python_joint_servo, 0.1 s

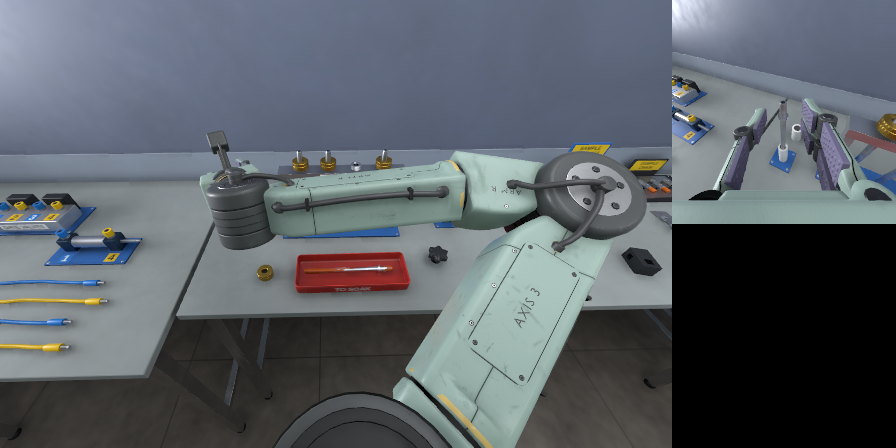R joints 37 108 -72 143 45 -68 -94, 614 324 224, 72 60 -34, 64 -77 0, 44. Torso joints 576. Camera 236 19 510, 70 16 -69, 23 -97 0
arm.servo_j([0.648, 1.893, -1.252, 2.490, 0.793, -1.180, -1.639])
arm.gripper.move(0.044)
torso.move(0.576)

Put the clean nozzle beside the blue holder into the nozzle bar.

arm.servo_j([0.622, 1.888, -1.285, 2.462, 0.766, -1.172, -1.639])
arm.gripper.move(0.036)
